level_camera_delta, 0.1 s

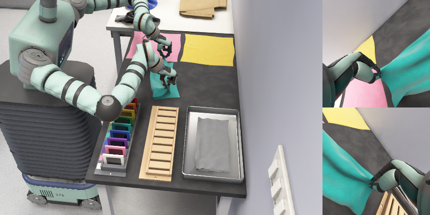R 29 922 1080, -3 100 -1, 100 3 6, 0, tips 11 27 104, 15 38 104, 6 38 53. L 12 918 1289, -3 100 0, -98 -3 -18, 0, tips 13 -35 102, 14 -48 103, 6 -38 53. Base. Camera 973, 0 70 72, 100 0 0

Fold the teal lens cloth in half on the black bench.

R512507501500500498500t502512497i502492496m500500500 L511509501500500498500t501497499i501502499m500500500 B500500500
